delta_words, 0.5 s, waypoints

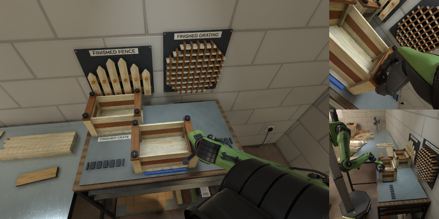R 142 644 366, 20 97 10, -24 -5 97, 47, tips 15 16 124, 24 78 125, 6 78 125, -10 40 66. Base. Head -35 47. Camera 1685, 0 73 68, 100 0 0

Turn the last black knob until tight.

R right 0 tipaway 0 close 15t500507500i500491500m500491500r500500500 B500500500
